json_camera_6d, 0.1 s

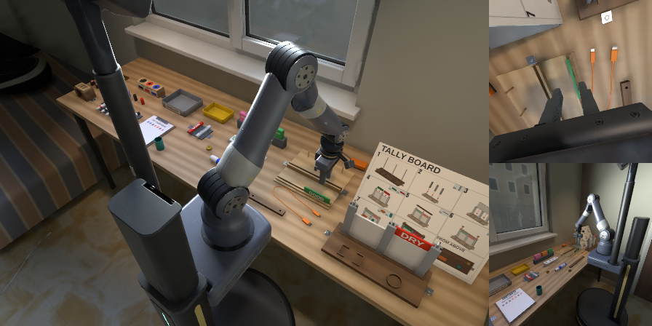R 289 55 1179, 4 71 70, -62 57 -54, 30. Base. Camera 1792, -4 -71 -71
{"arm": {"position": [0.289, 0.055, 1.179], "rotation": [0.784, 0.416, -0.461, -0.620, 0.570, -0.539], "gripper": 0.030}, "base": [0.000, 0.000, 0.000]}

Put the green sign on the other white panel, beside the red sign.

{"arm": {"position": [0.277, 0.073, 1.206], "rotation": [0.784, 0.420, -0.458, -0.620, 0.571, -0.538], "gripper": 0.030}, "base": [0.000, 0.000, 0.000]}
